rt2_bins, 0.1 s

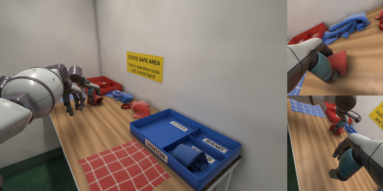R 512 -54 100, 0 1 -100, 70 71 1, 42, tips 21 26 153, 30 89 155, 6 89 155. L 693 188 23, 0 0 -100, -88 -48 0, 19, tips 21 -37 154, 30 -77 155, 6 -76 155. Base. Camera 382 -884 477, 54 76 -36, 82 -57 1

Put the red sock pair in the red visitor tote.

0 128 128 128 128 128 128 164 128 128 128 128 128 128 128 128 128 128 128 128 128 128 128 254 129 120 125 128 133 126 128 131 127 128 128 128
